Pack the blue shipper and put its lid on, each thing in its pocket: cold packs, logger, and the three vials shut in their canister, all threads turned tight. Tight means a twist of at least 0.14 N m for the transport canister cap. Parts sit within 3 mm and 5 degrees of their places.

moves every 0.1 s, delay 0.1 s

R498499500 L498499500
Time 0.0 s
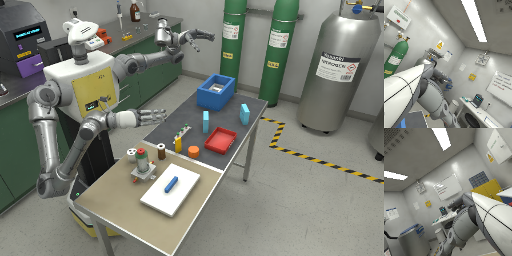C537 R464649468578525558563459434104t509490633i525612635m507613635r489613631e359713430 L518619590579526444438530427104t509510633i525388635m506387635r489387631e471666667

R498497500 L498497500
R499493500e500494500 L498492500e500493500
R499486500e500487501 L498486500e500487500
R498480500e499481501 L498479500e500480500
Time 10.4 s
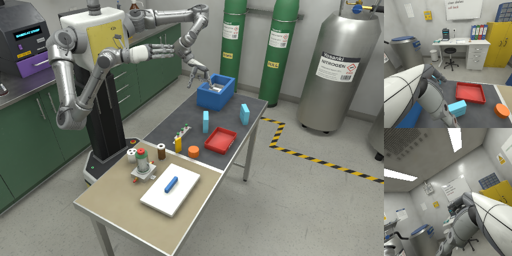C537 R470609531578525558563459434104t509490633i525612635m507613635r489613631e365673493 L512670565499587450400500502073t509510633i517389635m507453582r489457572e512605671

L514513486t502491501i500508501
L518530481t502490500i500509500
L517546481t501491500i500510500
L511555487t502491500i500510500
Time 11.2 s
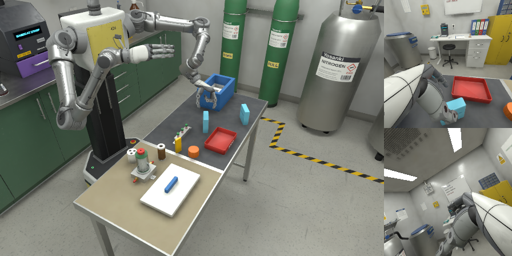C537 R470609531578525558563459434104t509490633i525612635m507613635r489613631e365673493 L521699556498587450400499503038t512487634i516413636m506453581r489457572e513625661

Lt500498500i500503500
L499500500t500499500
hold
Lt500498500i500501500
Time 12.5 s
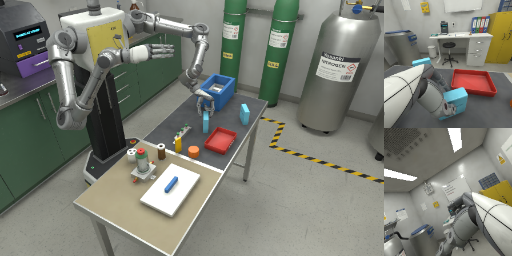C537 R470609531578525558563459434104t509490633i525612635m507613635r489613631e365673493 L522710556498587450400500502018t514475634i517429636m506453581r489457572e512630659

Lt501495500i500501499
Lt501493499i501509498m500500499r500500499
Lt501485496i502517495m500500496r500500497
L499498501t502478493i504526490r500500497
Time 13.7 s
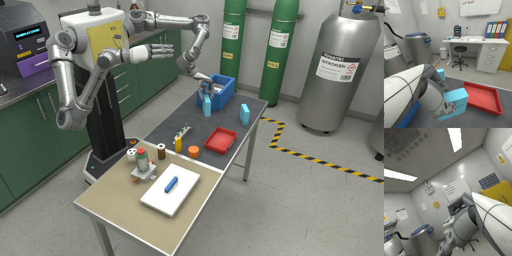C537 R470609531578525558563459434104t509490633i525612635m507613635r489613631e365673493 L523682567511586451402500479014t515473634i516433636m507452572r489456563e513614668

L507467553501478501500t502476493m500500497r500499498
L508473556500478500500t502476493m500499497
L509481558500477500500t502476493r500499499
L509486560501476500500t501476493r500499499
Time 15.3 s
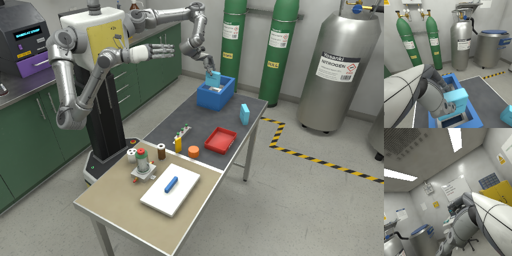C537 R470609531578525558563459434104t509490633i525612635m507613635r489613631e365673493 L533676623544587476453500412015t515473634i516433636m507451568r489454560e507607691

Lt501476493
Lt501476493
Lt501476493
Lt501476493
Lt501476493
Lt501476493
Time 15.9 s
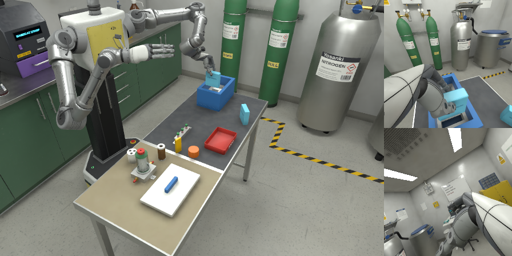C537 R471609531578525558563459434104t509490633i525612635m507613635r489613631e365673493 L533676622544587476453500412015t515473634i516433636m507451568r489454560e507607691

L499501500t501476493
L499510500501500499500t501476493
L499520500t501476493
L499528500501500499500t501476493
L498529501t501476493
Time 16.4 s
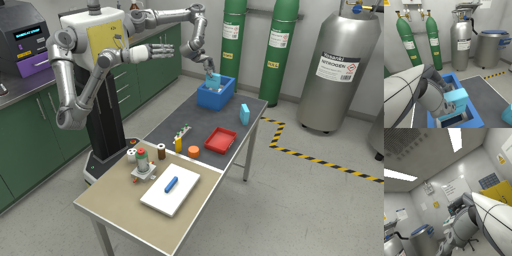C537 R470609531578525558563459434104t509490633i525612635m507613635r489613631e365673493 L533683622544587477453501412015t515473634i516433636m507451568r489454560e508611689

L498524500t501476493
L498517500t501476493
L498507500t500476493
Lt500476493
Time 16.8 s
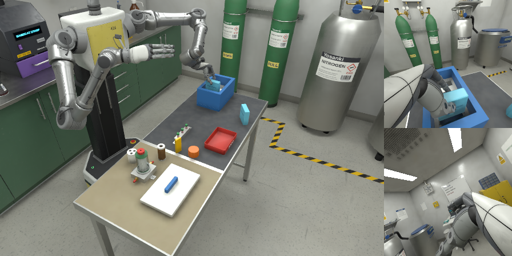C537 R471609531578525558563459434104t509490633i525612635m507613635r489613631e365673493 L533693622545587477453501412015t515473634i516433636m507451568r489454560e508616687

Lt500476493
Lt500476493
Lt500475493
L498499501499499500500t500475493
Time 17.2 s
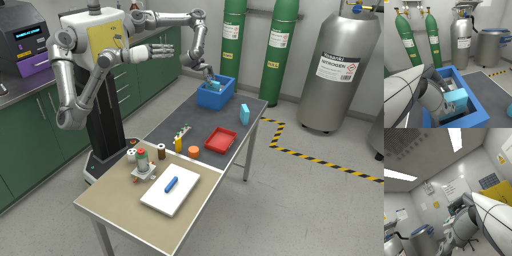C537 R470609531578525558563459434104t509490633i525612635m507613635r489613631e365673493 L533692622545587477453501412015t515473634i516433636m507451568r489454560e508616687

L498500501t500476493
L498502501t500476493
L499503500t500475493
L499504500t500475493
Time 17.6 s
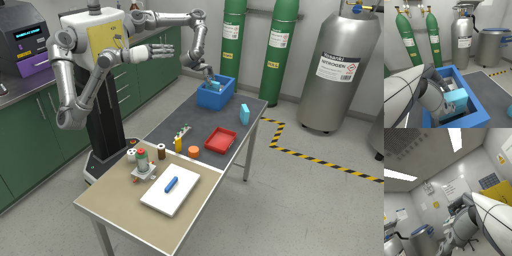C537 R470609531578525558563459434104t509490633i525612635m507613635r489613631e365673493 L533694623545586477453500411015t515473634i516433636m507451568r489454560e508617687

L498504500t500475493
L498504500t500476493
L498504500t500476493
L499504500t500476493
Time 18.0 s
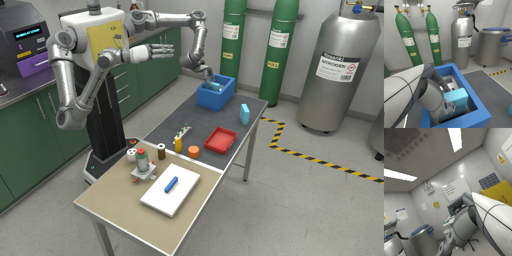C537 R470609531578525558563459434104t509490633i525612635m507613635r489613631e365673493 L533696623545586477453500411015t515473634i516433636m507451568r489454560e508618687

L499504500t500475493
L498504501t500475493
L498504501t500475493
L498504500t500476493
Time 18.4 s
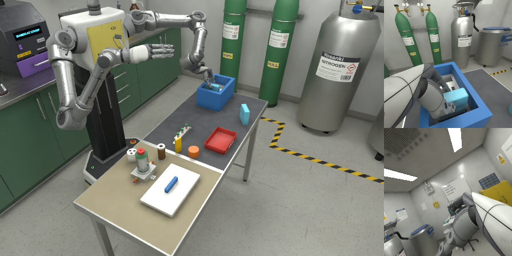C537 R471609531578525558563459434104t509490633i525612635m507613635r489613631e365673493 L533698623545586477453500411015t515473634i516433636m507451568r489454560e508620687

L499504500t500476493
L499504500t500476493
L499504501t500475493
L499504501t500475492
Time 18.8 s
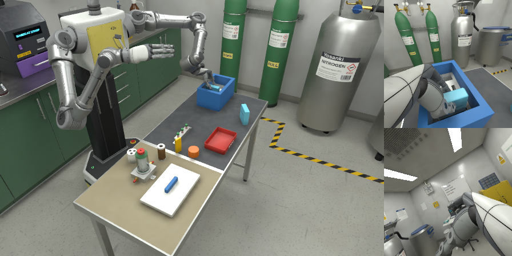C537 R471609531578525558563459434104t509490633i525612635m507613635r489613631e365673493 L533701623545586477453500412015t515473634i516433636m507451568r489454560e508621686

L499503501t500475492
L499503502t500476493
L499504502t499476493
L499504501t499476493
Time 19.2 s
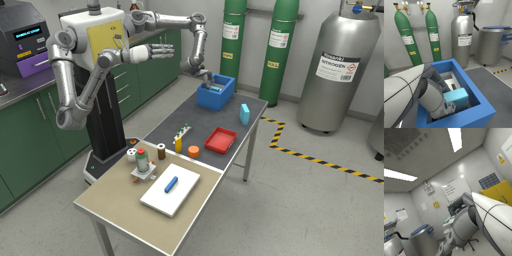C537 R470609531578525558563459434104t509490633i525612635m507613635r489613631e365673493 L533703623545586477453500411015t515473634i516433636m507451568r489454560e508622686

L499504501500500499500t499476493
L499504501t499476493
L499504501t499476493
Lt499476493
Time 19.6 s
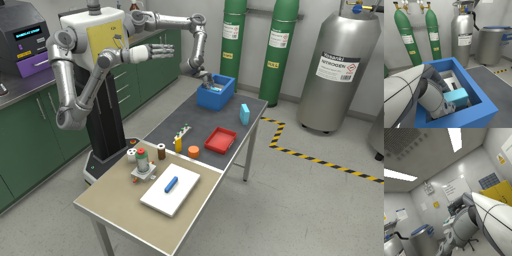C537 R470609531578525558563459434104t509490633i525612635m507613635r489613631e365673493 L533705623545586476454500411015t515473634i516433636m507451568r489454560e508624686

L499498500500500500500t499476493
Lt499476493
Lt499476493
Lt499476493
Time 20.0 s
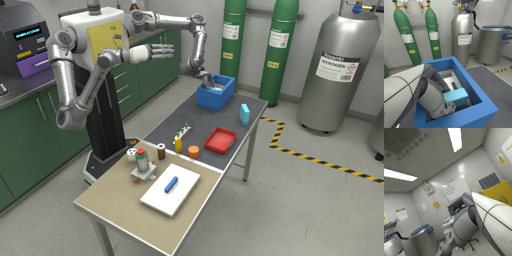C537 R470609531578525558563459434104t509490633i525612635m507613635r489613631e365673493 L533705623545586476453499411015t515473634i516433636m507451568r489454560e508623686

Lt499476493
Lt499476493
Lt499477494i504523492
L500499502t499489498i502511497
L500499503t500501500i500500499
L500499503i500499500
Li500498500
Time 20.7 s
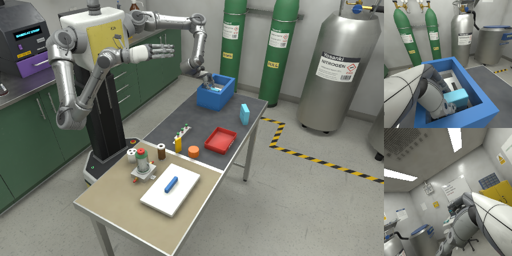C537 R470609531578525558563459434104t509490633i525612635m507613635r489613631e365673493 L534705624545586476453499412018t514476634i517433635m507451567r489454560e508623687

Lt500499499
Li499498500
L499500501t500502499i500494500m500500501r500501501
Lt500504500i500491500m500501505r500502505
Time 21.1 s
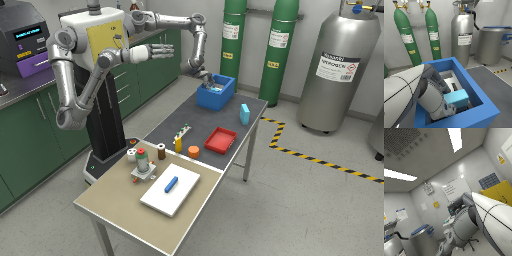C537 R470609531578525558563459434104t509490633i525612635m507613635r489613631e365673493 L534705624545586476454499411021t514478634i516430636m507451568r489454560e508623687

Lm500501504r500501507
Lm500502508r500500507
L498492500t500503500i500497500m500501508r500501506
L498480500t499507500i500495500
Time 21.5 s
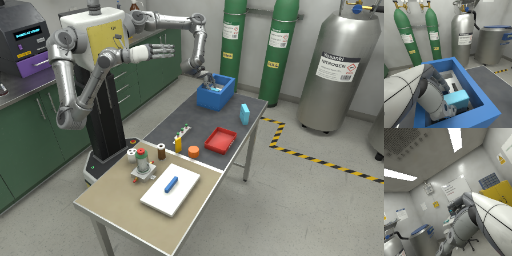C537 R471609531578525558563459434104t509490633i525612635m507613635r489613631e365673493 L534705624545586476454499411026t513480634i516422636m507454576r489455569e507623687

L499471498501503499500t499509499i500494499
L502470496501506499500t500504500i500496500m500500502r500500501
L510474489500511499500t500499500m500500501r500500501
L521478478499516499500t501496500
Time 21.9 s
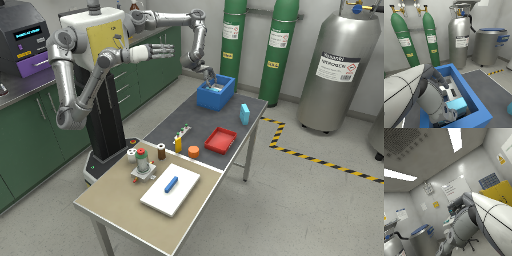C537 R470609531578525558563459434104t509490633i525612635m507613635r489613631e365673493 L536694622543586473446500416036t512487634i516416636m507453580r489456571e507615690

L531482469500520499500
L538486461500522499500t501497500
L541491458499522499500
L542495456498522499500
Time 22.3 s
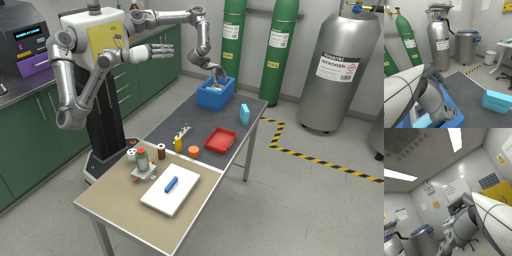C537 R470609531578525558563459434104t509490633i525612635m507613635r489613631e365673493 L551688607534586461424501435032t513483634i516416636m507453580r489456571e508612688

L543499456498522499500
L543502457499522499500
L542507457499523499500
L540512458498523499500e507512470
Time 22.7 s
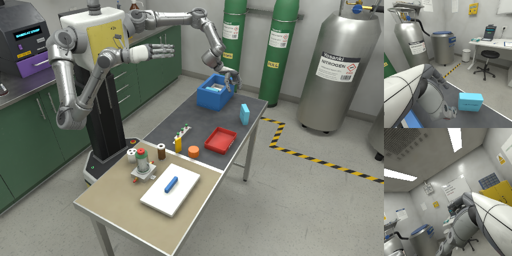C537 R470609531578525558563459434104t509490633i525612635m507613635r489613631e365673493 L568690588520586452408500462031t513482634i516416636m507453580r489456571e510614680

L534516465497522499500
L525520475498519499500
L514521486498514499500
L506520495
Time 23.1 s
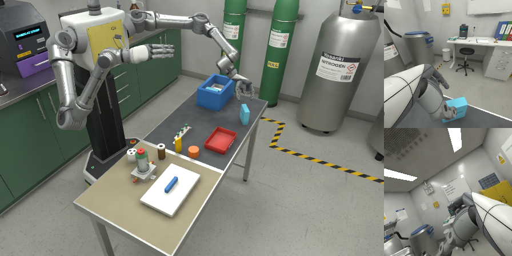C537 R471609531578525558563459434104t509490633i525612635m507613635r489613631e365673493 L579698577506585447401500488031t513482634i516416636m507453580r489456571e512620671

L500516500499502499500
L498508500
hold
hold
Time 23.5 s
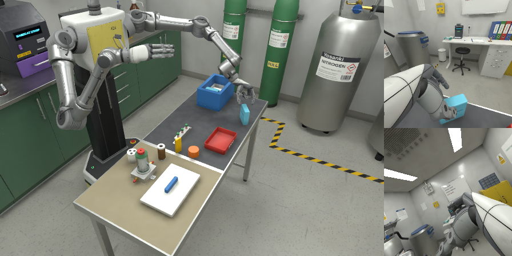C537 R470609531578525558563459434104t509490633i525612635m507613635r489613631e365673493 L580702577506584446401501490031t513482634i516416636m507453580r489456571e512622670

hold
L498505500t500498500i500504499
L498511500499499500500t501497500i500506499
L498514500i500505500
L498514500t501497500i500504500
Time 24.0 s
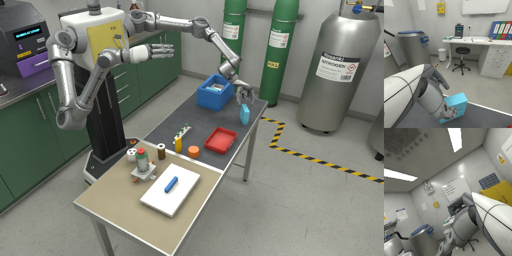C537 R470609531578525558563459434104t509490633i525612635m507613635r489613631e365673493 L580706577506584446401500489027t514480634i517421635m507453580r489456571e512625669

L498511499t501497500i500504500
L499507500i500504500
L499503500t501497500i500504500
Lt501497500i500504500
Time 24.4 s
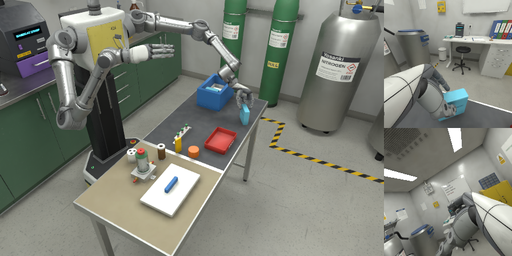C537 R471609531578525558563459434104t509490633i525612635m507613635r489613631e365673493 L580710576506584446401500489022t514477634i517425635m507453580r489456571e512627667

Lt500497500i499504500
Lt501497500i500504500
Lt501497500i500504500
Lt500496500i500505500
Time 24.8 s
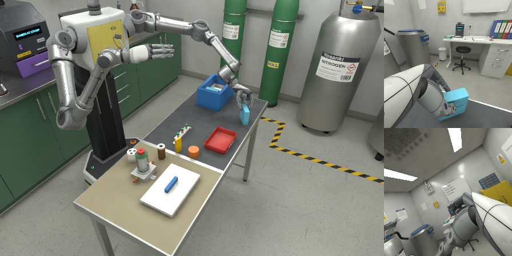C537 R470609531578525558563459434104t509490633i525612635m507613635r489613631e365673493 L580710576506584446401500489016t515474634i517430635m507453580r489456571e512628667

Lt500501500i499500500
Lt500493499i501508498m500500499r500500499
L498491500t501484496i503516495m500500497r500500497
L497478501500499500500t502477494i504522492m500500496
L496461505500496500500t502478493r500500497
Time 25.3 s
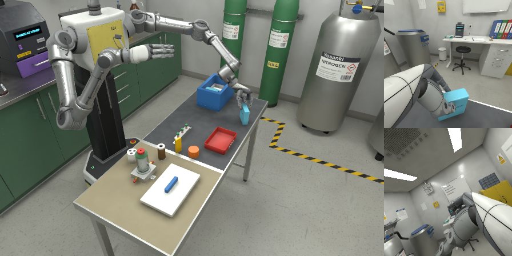C537 R471609531578525558563459434104t509490633i525612635m507613635r489613631e365673493 L580707576507584446401500488014t515473634i517432635m507453577r489456569e512626669

L494448511500492500500t502477493i503522492m500500497r500500497
L489442519500489500500t502477493m500500497r500500497
L485445529500487500500t502477494m500500497r500500497
L482451537500486500500t502477494m500500497r500499497
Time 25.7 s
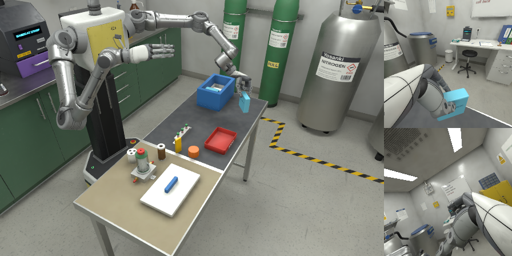C537 R470609531578525558563459434104t509490633i525612635m507613635r489613631e365673493 L576686584515583447403501474013t515472634i516432635m507453574r489456565e511613679

L480458544500485501500t502477493m500500497r500499497
L478464549500484501500t502477493m500500497r500499497e488471531
L476470552501484500500t502477493m500500497
L475477554501483500500t502477493m500499497r500499498
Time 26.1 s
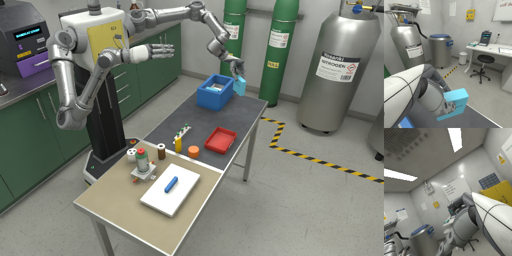C537 R471609531578525558563459434104t509490633i525612635m507613635r489613631e365673493 L568671604526583451412501453013t515472634i516432635m507453570r489455561e505601694

L475481555501483501500t502477493
L475486557500483501500t502477493m500499499r500498499
L474491558500482501500t502477493
L473497558501481501500t502477493
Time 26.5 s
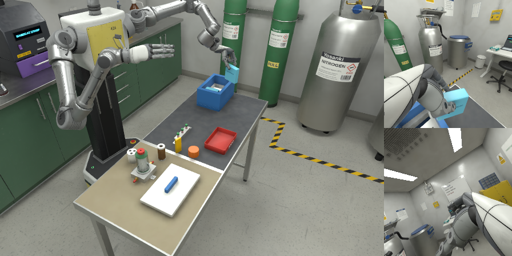C537 R471609531578525558563459434104t509490633i525612635m507613635r489613631e365673493 L558666627537583459426500433014t515472634i516432635m507452568r489453560e496594708

L474503557501480500500t502477493
L477510550501481500500t502477493
L482515539501482500500t501477493
L487519526501486501500t501477493
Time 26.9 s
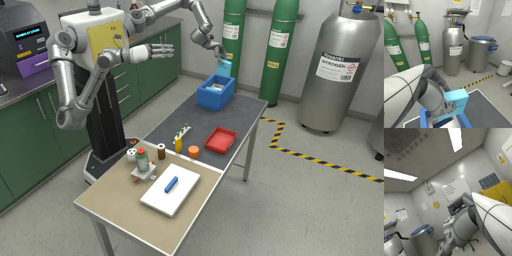C537 R470609531578525558563459434104t509490633i525612635m507613635r489613631e365673493 L549670648547583470446500416014t515472634i516432635m507452568r489453560e490591715

L493520513501491501500t501477493
L497515504500495500500t501477493
L498507500500498500500t501477493
Lt501477493
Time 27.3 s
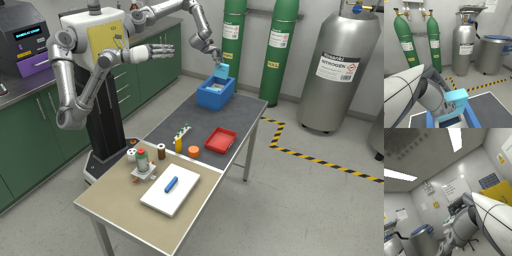C537 R471609531578525558563459434104t509490633i525612635m507613635r489613631e365673493 L548677651549583474453500412014t515472634i516432635m507452568r489453560e492594713

Lt501477493
Lt501477493
Lt501477493
L499499500t501477493
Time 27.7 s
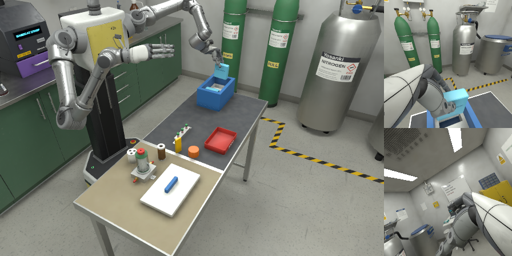C537 R470609531578525558563459434104t509490633i525612635m507613635r489613631e365673493 L548676651549584475453500412014t515472634i516432635m507452568r489453560e492594713

L498507501499500498500t501477493
L497517502498500497500t501477493
L497526501498500497500t501477493
L498529500t501477493e510516490
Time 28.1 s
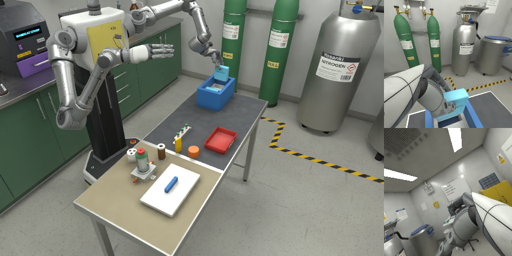C537 R470609531578525558563459434104t509490633i525612635m507613635r489613631e365673493 L548683652551582473453500412014t515472634i516432635m507452568r489453560e493597712

L498526500t501477493e509515491
L498519500t501477493e507510493
L497510501t501477493
Lt501477493
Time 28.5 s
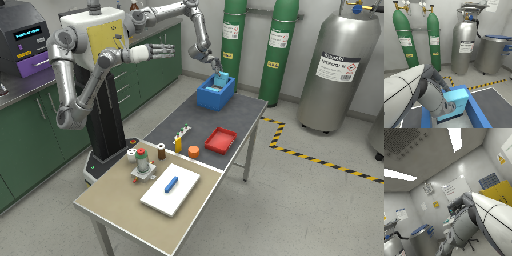C537 R471609531578525558563459434104t509490633i525612635m507613635r489613631e365673493 L548692652551581473453500412014t515472634i516432635m507452568r489453560e496602710

Lt501477493
Lt501477493
Lt501477493
Lt501477493
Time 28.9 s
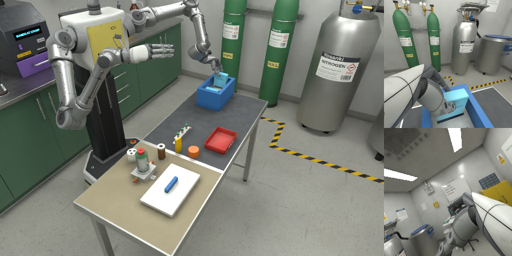C537 R471609531578525558563459434104t509490633i525612635m507613635r489613631e365673493 L548692652551581473453500412014t515472634i516432635m507452568r489453560e496602710

L499498499499500499500t501477493
L498499499t501477493
L498500499500500499500t500477493
L498502500t500477493
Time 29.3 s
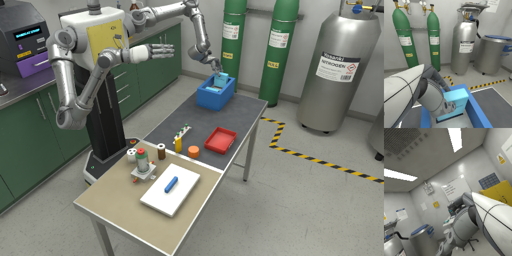C537 R471609531578525558563459434104t509490633i525612635m507613635r489613631e365673493 L548693652552581472453500411014t515472634i516432635m507452568r489453560e496602709

L498504500t500477493
L498504500t500477493
L499503500t500477493
L499503500t500477493
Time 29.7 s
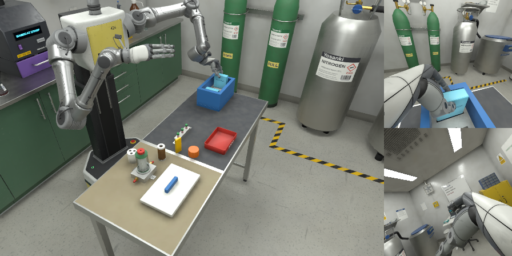C537 R471609531578525558563459434104t509490633i525612635m507613635r489613631e365673493 L548695652552581473453500412014t515472634i516432635m507452568r489453560e497604709

L498504500t500477493
L498504500t500477493
L498504500t500477493
L498504500t500477493
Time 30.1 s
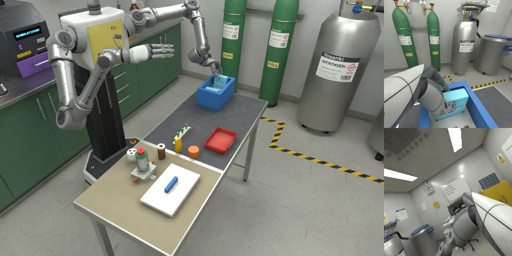C537 R471609531578525558563459434104t509490633i525612635m507613635r489613631e365673493 L548697652552581473453500411014t515472634i516432635m507452568r489453560e497605708

L498504500t500477493
L499504500t500477493
L499503500t500477493
L498503500t500477493
